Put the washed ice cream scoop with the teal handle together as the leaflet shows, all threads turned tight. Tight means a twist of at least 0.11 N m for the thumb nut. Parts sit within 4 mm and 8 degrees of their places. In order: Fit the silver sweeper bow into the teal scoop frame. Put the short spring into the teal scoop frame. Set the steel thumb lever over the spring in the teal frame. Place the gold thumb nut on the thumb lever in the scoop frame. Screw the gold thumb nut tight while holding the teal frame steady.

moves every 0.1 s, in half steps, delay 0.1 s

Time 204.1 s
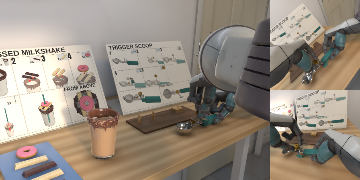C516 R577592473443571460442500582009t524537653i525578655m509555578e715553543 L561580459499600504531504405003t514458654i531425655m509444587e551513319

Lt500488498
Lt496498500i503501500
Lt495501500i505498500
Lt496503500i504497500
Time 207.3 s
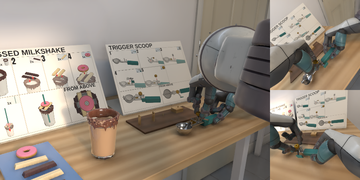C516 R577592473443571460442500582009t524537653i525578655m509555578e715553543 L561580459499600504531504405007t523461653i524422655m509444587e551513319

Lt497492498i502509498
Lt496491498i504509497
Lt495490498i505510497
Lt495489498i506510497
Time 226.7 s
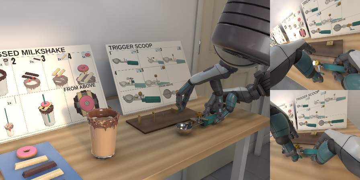C516 R577592473443572460442500582010t524536653i525577655m509555578e715553543 L562577459500600500596500474105t522503653i534379656m509376655e550499344

Lt500489500i500507499m500511500
L500504500t500489500i500508500m500511500
L499504503t500488500i500510500m500511500
Lt500489500i500511500m500511500
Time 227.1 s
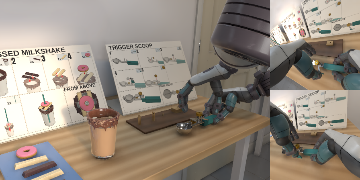C516 R577592473443572460442500582010t524536653i525577655m509555578e715553543 L562577459500600500596500474080t522489653i533388655m509390654e550499344

L498504501t500490500i500511500m500511500
L498504501t500491500i500511500m500511500
L498506501t500492500i500511500m500511500
L499506503t500492500i500511500m500511500
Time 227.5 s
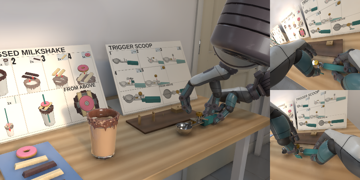C516 R577592473443572460442500582010t524536653i525577655m509555578e715553543 L562578459500600500596500474054t522477653i533402655m509404655e550500345

Lt500492500i500511500m500511500
L498504501t500492500m500505500
L498506501t500498500i500506500m500505500
L498506501t500497500i500505500m500503500
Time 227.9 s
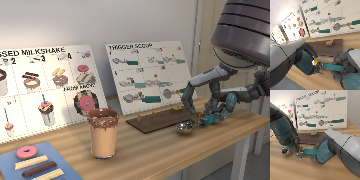C516 R577592473443572460442500582010t524536653i525577655m509555578e715553543 L562578459500600500596500474033t522468653i533414655m509415655e550500345

L499506503t500499500i500502500m500502500
L499506503t500494499i500503499m500503499
L498508501t500499500i500501500m500501500
Rt498512497i501488497 L498506501t500498499i500502499m500502499
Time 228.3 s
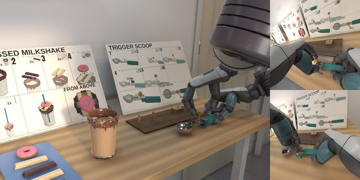C516 R577592473443572460442500582010t524536653i525577655m509555578e715553543 L562579459500600500596500474026t522465653i533418654m509418654e549500346

L498506501t500501500i500499500m500500501
hold
L498504501i500499501
hold
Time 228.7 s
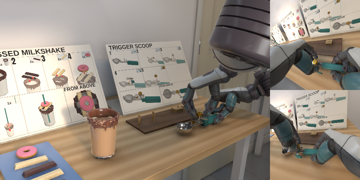C516 R577592473443572460442500582010t524536653i524577655m509555578e715553543 L562580459500600500596500474027t522465653i533418655m509418655e549500346

Lm500500499
hold
Li500503500m500502500
Lt500496500i500506499m500504500
Li500507499m500504500
Li500506500m500505500
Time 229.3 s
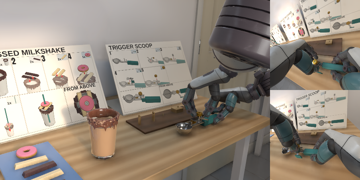C516 R577592473443572460442500582010t524536653i524577655m509555578e715553543 L562580459500600500596500474020t522463653i533423654m509422654e549500346

Lt500497500i500499500m501500500
Lt500497501i500499500
Lm500499500
Lt499496500
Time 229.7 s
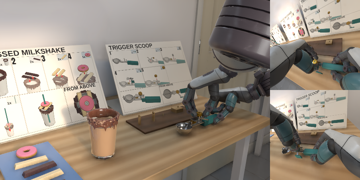C516 R577592473443572460442500582010t524536653i524577655m509555578e715553543 L562580459500600500596500474017t522460653i534423655m510421655e549500346

Lt499494500
Lt500494500
Lt501490497i499506499m500506498
Lt503478491i498512496m499512495
Lt504468485i497517494m499517492
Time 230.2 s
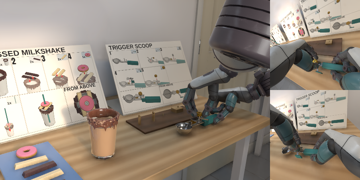C516 R577592473443572460442500582010t524536653i524577655m509555578e715553543 L562580459500600500596500473014t521456654i534423655m509421655e549500346

hold
Lt504468486i498516494
Lm499515494
hold
hold
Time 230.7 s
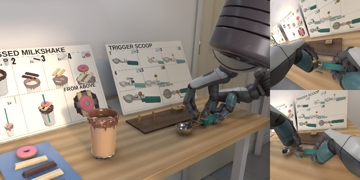C516 R577592473443572460442500582010t524536653i524577655m509555578e715553543 L562581459500600500596500473010t522455653i534425654m508424654e549500346

L498500501499508498500
L497500499499520498500
L497500499500530500500
L497500499500534500500
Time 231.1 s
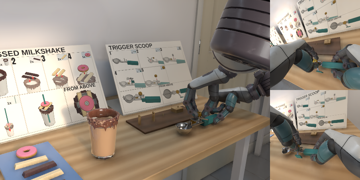C516 R577592473443572460442500582010t524536653i524577655m509555578e715553543 L562581459500600499594499465008t523454653i535425654m507426653e549501344

L497500499502538499500
L495500499502540499500e500526449
L496500498502540499500t500470487i496517494m501511495
L497500499499540498500
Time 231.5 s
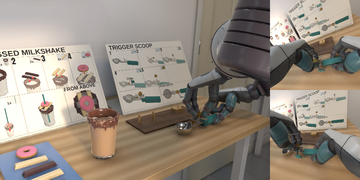C516 R577592473443572460442500582010t524536653i524577655m509555578e715553543 L562581458500600500581500441008t525454652i535425654m507427653e549504334

L496500500499540498500
L497500502502540499500
L497500499502540499500t497470487i496518493
L497500499501540497500e502522468
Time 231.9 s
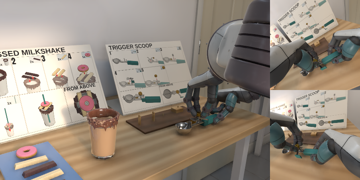C516 R577592473443572460442500582010t524536653i524577655m509555578e715553543 L561581458500600500561500420008t526454653i534424655m508427653e550508326

L497500502501540497500
L497500502502538499500
L498500501500536500500t495470487
L498500501499536498500
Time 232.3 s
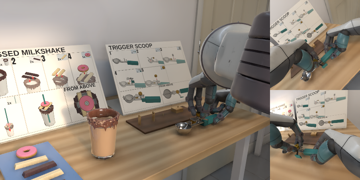C516 R577592473443572460442500582010t524536653i524577655m509555578e715553543 L561581458500600500536500407008t526454653i534424654m508427653e550511321

L497500502499532498500
L497500502499526498500
L498500501500516500500t494470487m500510495
hold
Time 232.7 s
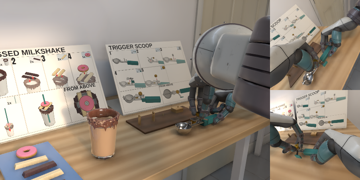C516 R577592473443572460442500582010t524536653i524577655m509555578e715553543 L561581458500600499517499401008t526454653i534424654m508427653e551513320

hold
Lt493470487
hold
hold
Lt492470486
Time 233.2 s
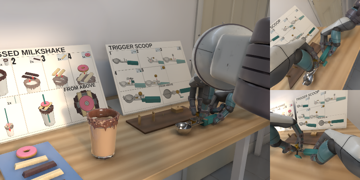C516 R577592473443572460442500582010t524536653i524577655m509555578e715553543 L561581458500600500516500401008t526454653i534424654m508427653e551513319

hold
hold
Lt495483494i498510497m501506498
Lt500499500i500501500m500501500
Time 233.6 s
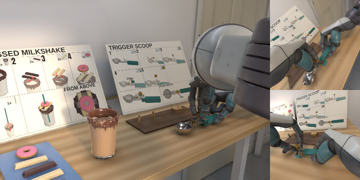C516 R577592473443572460442500582010t524536653i524577655m509555578e715553543 L561581458500600500516500401008t525454653i534424654m508426653e551513319

Lt501501500i500499500m500500499
L500500500m500500499
Lt499500499i500499499m500499499
Li500499500m500499500
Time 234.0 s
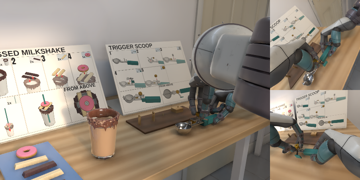C516 R577592473443572460442500582010t524536653i524577655m509555578e715553543 L561580458500600500515500401013t526457653i534422655m508424653e551513319

Lt499504500i500496500m500496500
Lt497511500i499492500m500491501
Lt496511500i499494500m501490501
Lt497507500i499498500m501494501
Lt498502500i500502500m501500500
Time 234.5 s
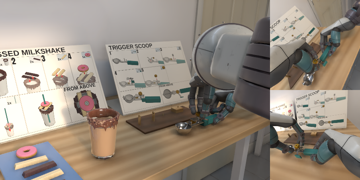C516 R577592473443572460442500582010t524536653i524577655m509555578e715553543 L561580458500600500515500401029t524465653i534415655m508416654e551513319

Lm501503500
hold
hold
R499512498t498507499i501493498 L498496501t500504500i500496500m500496500
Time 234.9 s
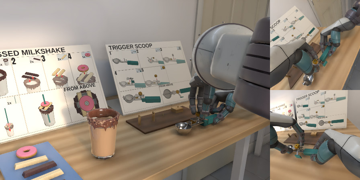C516 R577592473443572460442500582010t524536653i524577655m509555578e715553543 L561580458500600500515500401030t522467653i534417655m509417654e551513319

R499508498t500501500i500499500 L498490501t500507500i500492500m500493500
R499504498t500499500i500501500 L498482501t500510500i500490500m500490500
R499502498 L498476501e501498497
R499500498t500499500i500501500 L495468499e501498495
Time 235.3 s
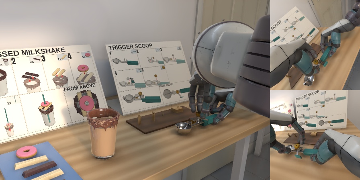C516 R577592473443572460442500582012t524535653i524578655m509555578e715553543 L561578458500600500515500401043t522473653i534410655m509410654e551512319

R500498500t500499500 L491466493
R500494500t500496500i499504500 L487466489
R501488502t499491499i498511499m500499506 L482470485
R505480504t498489500i498512499m500499507 L479470484
